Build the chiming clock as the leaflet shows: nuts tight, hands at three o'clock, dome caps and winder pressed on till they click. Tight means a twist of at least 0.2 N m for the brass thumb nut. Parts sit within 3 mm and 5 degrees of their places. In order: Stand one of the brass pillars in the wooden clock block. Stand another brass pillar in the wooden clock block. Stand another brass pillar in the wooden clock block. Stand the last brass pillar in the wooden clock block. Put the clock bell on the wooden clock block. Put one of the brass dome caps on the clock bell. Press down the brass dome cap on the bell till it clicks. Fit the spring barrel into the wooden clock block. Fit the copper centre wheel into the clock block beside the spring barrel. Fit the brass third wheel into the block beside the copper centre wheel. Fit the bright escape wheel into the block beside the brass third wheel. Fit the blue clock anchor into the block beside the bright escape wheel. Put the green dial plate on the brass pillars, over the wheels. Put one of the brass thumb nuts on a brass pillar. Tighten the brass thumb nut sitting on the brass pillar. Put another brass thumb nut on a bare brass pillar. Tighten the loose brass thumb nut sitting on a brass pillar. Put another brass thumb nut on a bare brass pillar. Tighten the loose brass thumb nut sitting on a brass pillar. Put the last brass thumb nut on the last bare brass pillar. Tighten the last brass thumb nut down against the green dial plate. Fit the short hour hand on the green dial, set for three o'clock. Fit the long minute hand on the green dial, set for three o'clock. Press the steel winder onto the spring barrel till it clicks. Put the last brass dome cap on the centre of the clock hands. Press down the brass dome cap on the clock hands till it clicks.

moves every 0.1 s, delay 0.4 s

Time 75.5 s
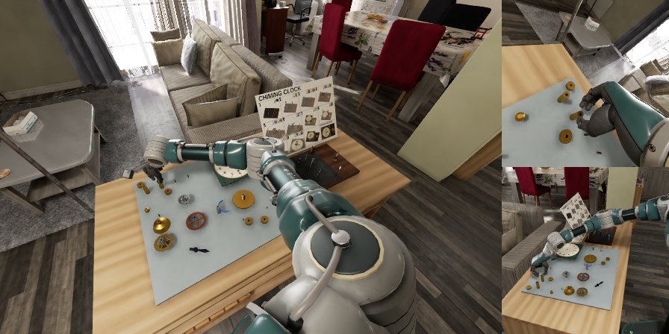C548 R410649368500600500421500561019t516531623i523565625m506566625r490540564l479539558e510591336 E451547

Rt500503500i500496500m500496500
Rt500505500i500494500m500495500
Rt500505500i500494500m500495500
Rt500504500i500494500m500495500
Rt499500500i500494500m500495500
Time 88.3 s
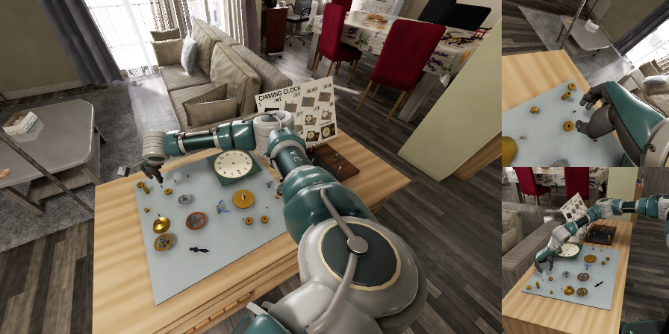C548 R411639362500600500420500560030t515524624i524570625m506569625r490540566l479539559e515576341 E451547

R499504500
hold
hold
hold
hold
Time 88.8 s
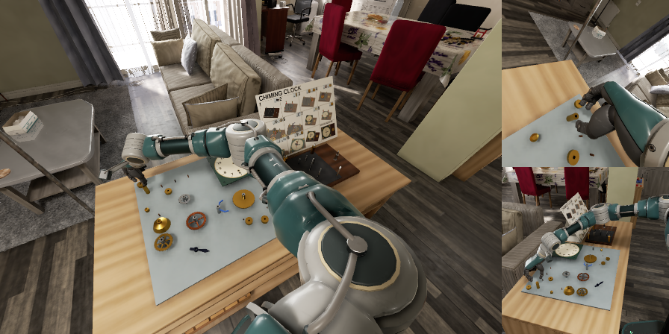C548 R398643362500600500416500555030t515524624i524570625m506569625r490540566l479539559e500579337 E451547

hold
hold
hold
R501499498
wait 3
R501508498t500505500i499495500m500495500
R501515498t500505499i499498499m500498499
R501518498t500502500i500498500m500498500e495505497
R500516498t500501500m500499500e494504497
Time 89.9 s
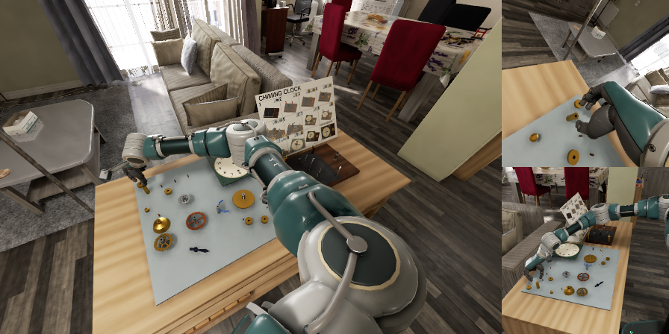C548 R398643362500600500417500555030t515524624i524570625m506569625r490540566l479539559e500579337 E451547

R500514498t500505499i500497500m500497499r500500499l500500499e497507496
R501514498t500499500i500501500m501500500r500500501l500500501e497509496
R500508498t500503500i500498500m500498500r499500500l501500500
Rt500498501i500499500m500500501r500500501
Rt500502500m500499500r500500499
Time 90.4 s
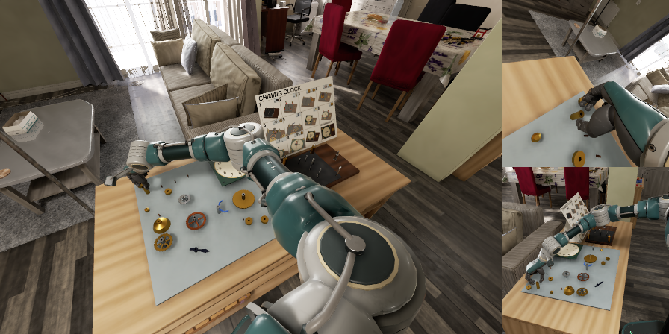C548 R398650361500600500417500555023t515528624i524567625m506566625r490540565l479539559e498581336 E451547

Rt500501500i500499500m500498500r500500501
Rt500504500i500496500m500495500
Rt500504500i500496500
Rt500504500i500495500m500495500
Rt500504500i500495500m500495500
Rt500504500i500495500m500495500
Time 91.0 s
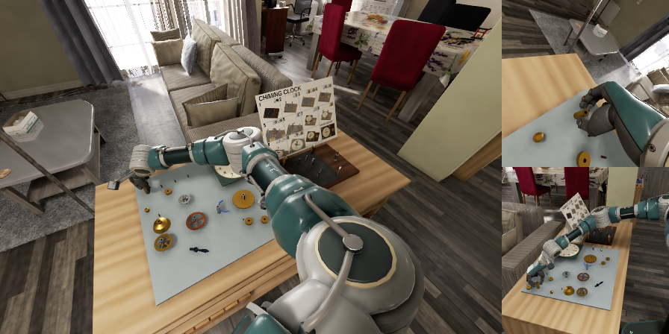C548 R398653361500600500416500555018t515531624i524564625m506563625r490540566l479539559e498583335 E451547

Rt500499500i500497500m500500499
Rt500505498i499499499m500498498r500500499
Rt501510497i499498499m500496498r500500497l500500498
Rt501509498m500497499l500500497
Rt501506498r500500497
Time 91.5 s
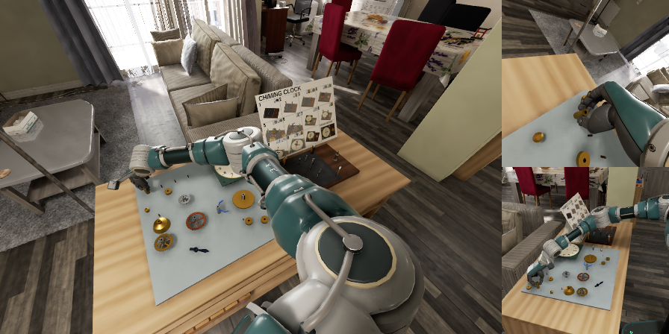C548 R398653361500600500417500555008t515534625i524558626m506557626r490540567l479539559e498583335 E451547

Rr500500497l500500498
Rr500500497l500501498
R501497499t500505499r500500497
R502487499
R505476499r500501498l500501499
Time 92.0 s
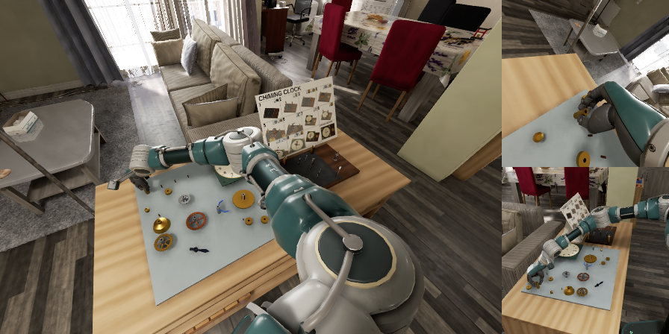C548 R398653361500600500417500555008t515535624i524559626m506558625r490540563l479539556e498583335 E451547

R517470500500502500500
R532471502500505500500
R544473504500507500500
R549476504500507500500t500507498i499497499r500501499l500500499
R552481504500508499500t500508498i499496499m500496499e548487508
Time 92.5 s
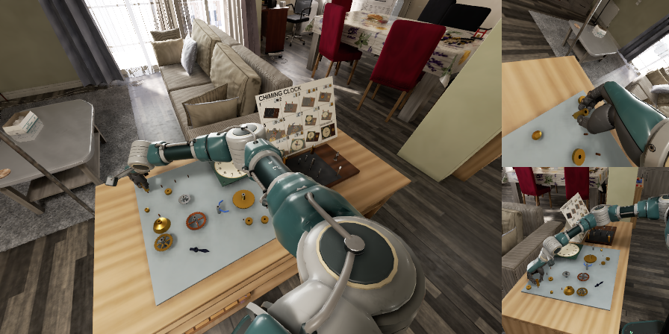C548 R400647361500600500417500555008t515535624i524558626m506557625r490541559l478541554e500581336 E451547

R554485504500508499500i499496498r500501498l500501498e549487505
R555490504500508499500e550490501
R556495504499508500500r499501498e550490498
R557498504499508500500
R557499504500508499500
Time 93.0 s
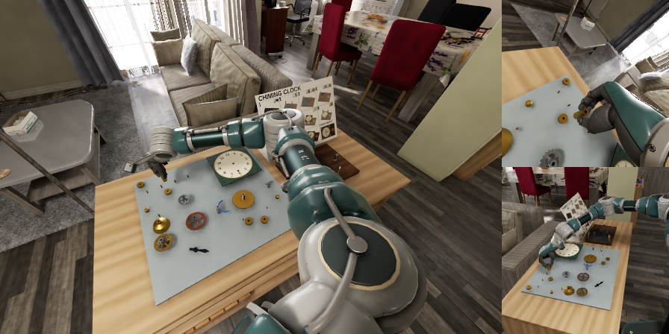C548 R420636363499600500423499564008t515535624i524558626m506558625r490542558l478541553e521575342 E451547

R556500504500508499500
R555500504500508499500
R556500504499508500500
R556499504499508500500
R556499504500509500500
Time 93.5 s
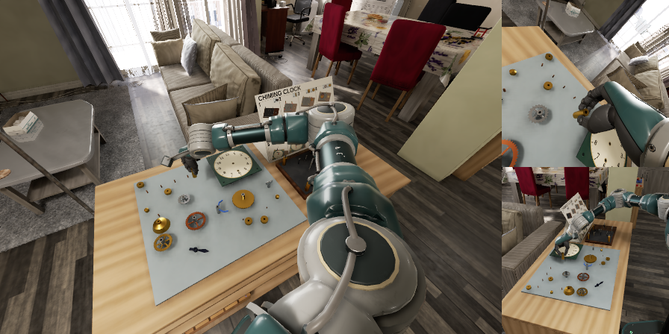C548 R451633366500600501434499575007t515535624i523558625m506557626r490543556l478542551e547570341 E451547

R556499504500509500500
R556499504500508499500
R556498504500508499500
R556498504500508500500
R556497504500508500500
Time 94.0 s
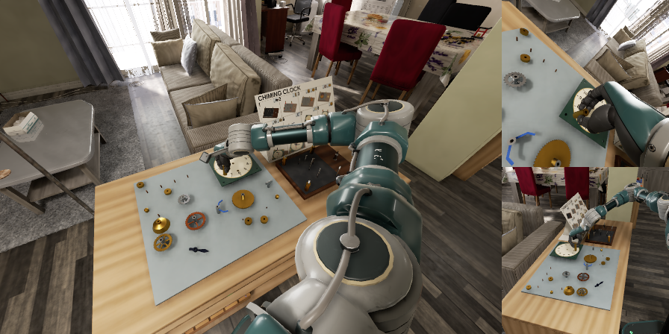C548 R479633369499600500446499584007t515535624i523558625m507557626r490543556l478542551e569564332 E451547

R556497504500508499500e529484469
R556496505500508499500
R555496505500509500500
R556497504500509500500
R556497504500508500500
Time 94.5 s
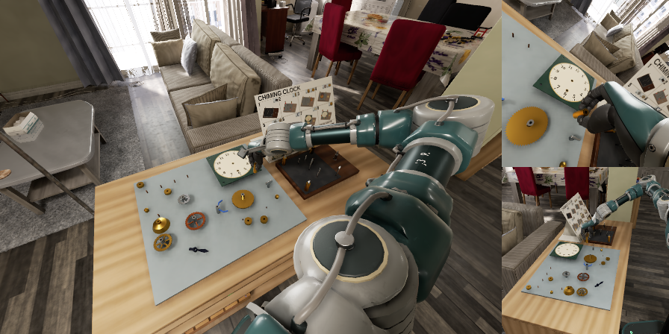C548 R508633372500600500459500591007t515535624i523558625m507557626r490543556l478542551e587554318 E451547

R556496504500508500500
R556496504500508500500
R555496504500508500500
R555496505500508499500
R555496505500509499500t500508497i500497499m499496497l500500499e503488486
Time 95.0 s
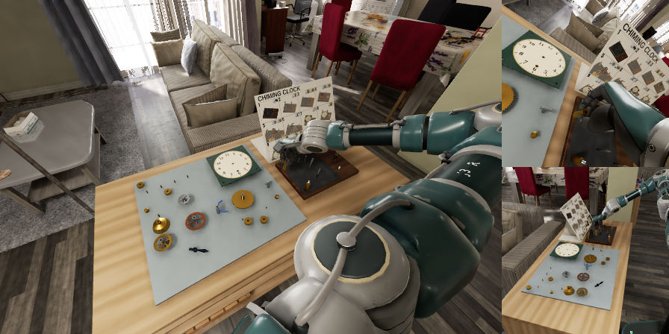C548 R537632374500600500472500596007t515535624i523558625m507557626r490543556l478542551e597546302 E451547

R555496504500509500500e502487487
R555495504500508500500e500488491
R554495504500508500500e499489495
R548497504500507500500e499495498
R533506503500505499500
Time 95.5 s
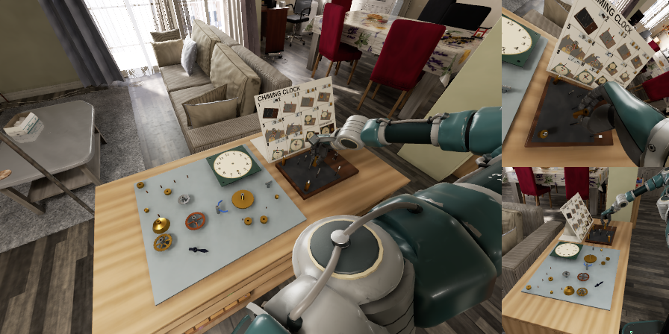C548 R565630377500600500487500599007t515535624i524558625m506557625r490543556l478542551e601538291 E451547

R517514501500503499500
R505512500
hold
R498500499
hold
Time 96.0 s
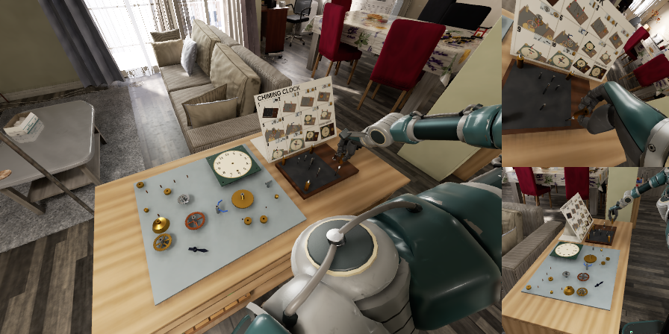C548 R588630379500600500498500600007t515536624i524558625m506557624r490543556l478542551e601533288 E451547

hold
hold
hold
Ri499496499m500497499
hold
R496500499
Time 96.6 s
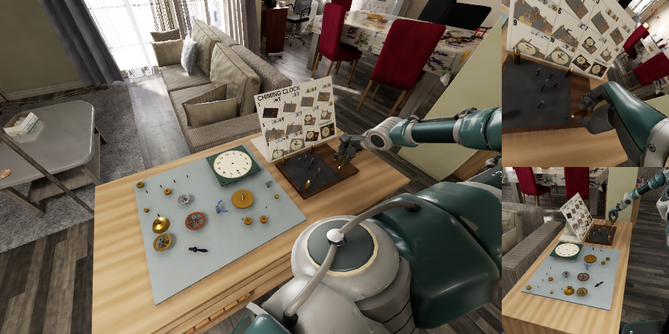C548 R590632379500600500499500600007t515536624i524558625m506557624r490543556l478542551e601535289 E451547

hold
Rt501506498i499497499
Rt500504499m501497499r500500501l501500501
Rl501499502
Rr500499502
R499500499502500500500
